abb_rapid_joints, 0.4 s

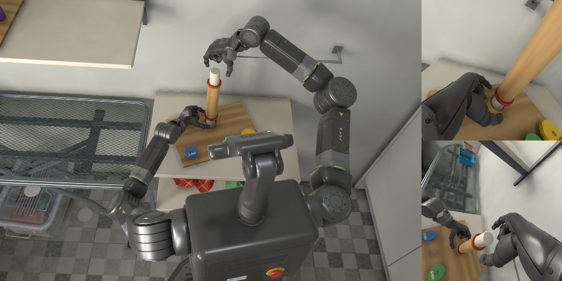R joints 108 25 -80 72 95 -72 3, 598 -53 328, 0 -1 -100, 68 73 -1, 45, tips 15 6 124, 15 88 125, 7 44 74, -10 41 65, -22 39 59. L joints 41 18 -42 83 48 -37 56, 599 -20 54, 5 -84 -55, -100 -6 1, 44, tips 15 -7 124, 15 -87 125, 6 -44 74, -10 -41 65, -22 -40 58. Torso joints 241. Base. Camera -281 202 1217, 55 -16 -82, -20 -98 6
T_ROB_R: MoveAbsJ [107.8,24.7,-79.6,72.0,94.7,-71.8,2.5], vmax, fine, tool0;
T_ROB_R: g_MoveTo 44.8;
T_ROB_R: Set_thumb [14.8,6.3,124.1];
T_ROB_R: Set_index [14.8,88.4,125.3];
T_ROB_R: Set_middle [6.6,43.7,73.6];
T_ROB_R: Set_ring [-9.8,40.9,64.6];
T_ROB_R: Set_little [-21.6,39.4,58.7];
T_ROB_L: MoveAbsJ [41.4,18.4,-41.6,82.9,48.2,-37.1,56.0], vmax, fine, tool0;
T_ROB_L: g_MoveTo 43.6;
T_ROB_L: Set_thumb [15.0,-6.9,124.2];
T_ROB_L: Set_index [15.2,-87.4,125.2];
T_ROB_L: Set_middle [5.9,-43.5,73.6];
T_ROB_L: Set_ring [-9.9,-40.8,64.6];
T_ROB_L: Set_little [-22.0,-39.9,58.0];
Set_torso [240.5];
Set_base [0.0,0.0,0.0];

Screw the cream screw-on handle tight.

T_ROB_R: MoveAbsJ [110.2,36.5,-77.6,81.8,98.4,-76.2,1.7], vmax, fine, tool0;
T_ROB_R: g_MoveTo 47.2;
T_ROB_R: Set_thumb [14.9,4.1,124.0];
T_ROB_R: Set_index [15.3,89.0,125.2];
T_ROB_R: Set_middle [6.6,43.9,73.6];
T_ROB_R: Set_ring [-9.8,40.4,66.2];
T_ROB_R: Set_little [-21.3,39.3,58.7];
T_ROB_L: MoveAbsJ [42.8,28.6,-37.7,90.8,58.0,-42.5,54.2], vmax, fine, tool0;
T_ROB_L: g_MoveTo 46.9;
T_ROB_L: Set_thumb [14.8,-3.9,124.1];
T_ROB_L: Set_index [15.2,-88.7,125.0];
T_ROB_L: Set_middle [6.0,-43.2,74.5];
T_ROB_L: Set_ring [-9.9,-39.8,65.6];
T_ROB_L: Set_little [-21.0,-39.9,59.0];
Set_torso [241.5];
Set_base [-0.1,0.1,0.0];
